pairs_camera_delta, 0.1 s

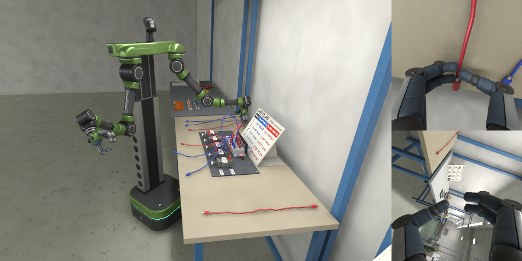R -421 76 1123, 87 34 -36, 32 -94 -11, 24, tips 0 -21 130, 12 20 130, -12 20 131. L 442 -72 2068, 8 92 39, -23 -36 90, 2, tips 0 12 129, 12 -6 131, -12 -9 130. Base. Camera 804, 0 -91 -40

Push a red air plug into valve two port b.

R: position x=+0 y=+0 z=+0 rotation rx=+0.0 ry=+0.0 rz=-0.1 grip=+1 thumb thumb_x=+0 thumb_y=+0 thumb_z=-1 index index_x=+0 index_y=+0 index_z=+0 middle middle_x=+0 middle_y=+0 middle_z=+0 | L: position x=-1 y=-11 z=-8 rotation rx=-2.7 ry=+1.1 rz=-1.2 grip=-2 thumb thumb_x=+0 thumb_y=-3 thumb_z=-2 index index_x=+0 index_y=+3 index_z=-2 middle middle_x=+0 middle_y=+1 middle_z=-1 | base forward=+0 left=+0 turn_left=+0.0
